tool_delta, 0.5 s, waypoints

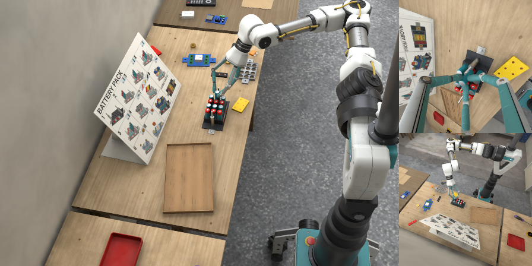R -2 1286 1195, -45 85 -27, 82 28 -50, 14, tips 0 -14 199, 9 7 198, -14 8 199. Base. Camera 2176, -5 79 61, 100 6 0

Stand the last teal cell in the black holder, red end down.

R504503509500501500486t500506498i498499499m509491496 B500500500
